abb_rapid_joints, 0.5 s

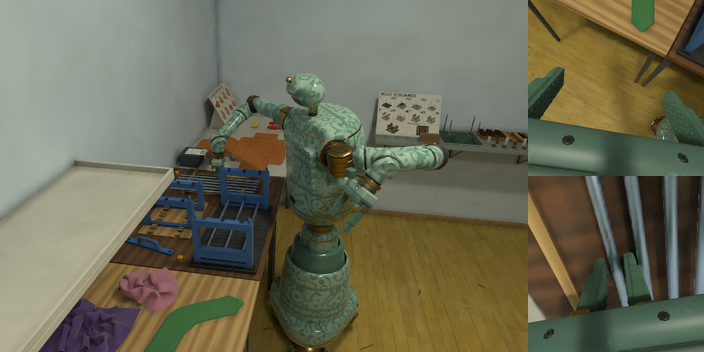R joints 105 82 -126 110 -121 72 -141, 379 -445 29, 0 0 -100, 48 88 0, 19. L joints 87 147 -64 130 139 -70 -9, 243 526 343, 63 0 -78, -18 -97 -15, 110. Torso joints 290. Base. Camera 815 1396 1004, -31 -83 -46, -94 34 2
T_ROB_R: MoveAbsJ [105.0,81.5,-125.8,109.8,-120.5,72.3,-140.9], vmax, fine, tool0;
T_ROB_R: g_MoveTo 18.8;
T_ROB_L: MoveAbsJ [86.5,146.6,-63.6,129.8,139.2,-69.9,-9.1], vmax, fine, tool0;
T_ROB_L: g_MoveTo 110.0;
Set_torso [290.4];
Set_base [0.0,0.0,0.0];

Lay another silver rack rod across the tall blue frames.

T_ROB_R: MoveAbsJ [105.0,81.6,-125.8,110.0,-120.7,72.5,-140.8], vmax, fine, tool0;
T_ROB_R: g_MoveTo 0.0;
